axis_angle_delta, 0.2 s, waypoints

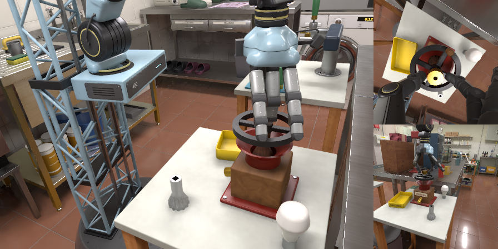R 618 -278 1071, 0 0 -100, 26 -97 0, 44, tips 0 -35 176, 30 125 157, 0 32 178, -30 125 157. Camera 647 -838 1357, -31 81 -50, 95 31 -8

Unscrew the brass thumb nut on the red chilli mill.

position: 0.0 0.0 0.0; rotation: 0.00 0.00 -1.00 23.0; gripper: 4.4; thumb: 0.0 0.0 0.0; index: 0.0 0.0 0.0; middle: 0.0 0.0 0.0; ring: 0.0 0.0 0.0
